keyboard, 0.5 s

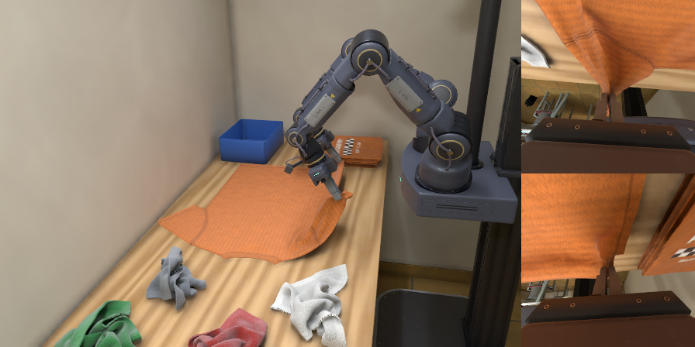R 271 733 1709, 62 77 -17, 28 0 96, 4. L 198 660 1260, 48 87 -13, 27 0 96, 4. Base. Camera 809, -2 41 91, 100 5 0

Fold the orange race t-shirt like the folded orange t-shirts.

R> d11 f3 s3 x4 L> d29 f8 s8 x4
